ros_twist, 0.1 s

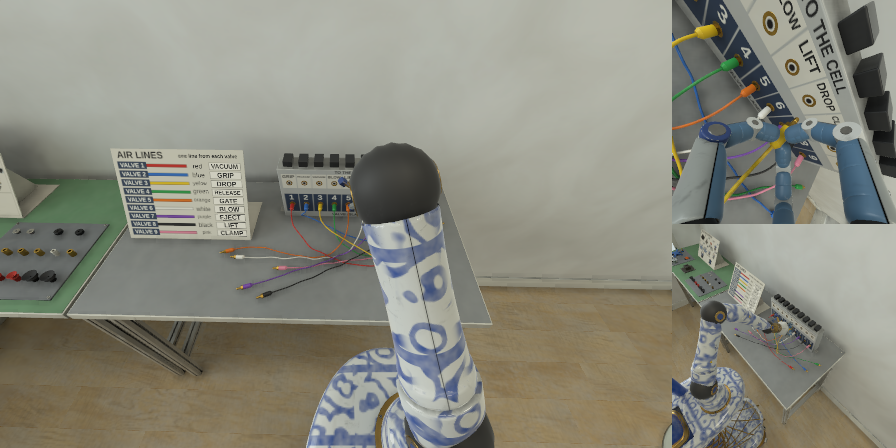R 665 55 1007, 76 -1 -65, 31 -87 38, 10, tips 0 -14 132, 9 4 131, -13 7 132. Base. Head 0 48. Camera 19 151 1595, 67 0 -74, 0 -100 0

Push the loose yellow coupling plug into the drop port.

twist: {linear: {x: 0.000, y: 0.000, z: 0.000}, angular: {x: 0.00, y: 0.00, z: 0.00}}
gripper: {position: 0.000}
thumb: {thumb_x: 0.000, thumb_y: -0.015, thumb_z: 0.010}
index: {index_x: 0.000, index_y: 0.000, index_z: 0.000}
middle: {middle_x: -0.015, middle_y: 0.015, middle_z: 0.015}
cmd_vel: {linear: {x: 0.000, y: 0.000}, angular: {z: 0.00}}
head: {pan: 0.00, tilt: 0.00}
